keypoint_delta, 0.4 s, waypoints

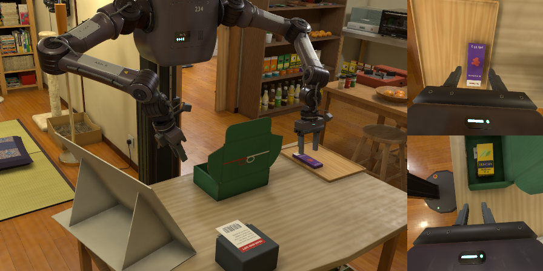R -55 602 1218, 36 90 23, 55 0 -84, 30. L 429 675 1452, 7 99 -12, -86 0 -51, 63. Base. Camera 1494, 1 40 92, 100 -3 0

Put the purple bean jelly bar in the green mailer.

R500500500 L500532500500499500500499501
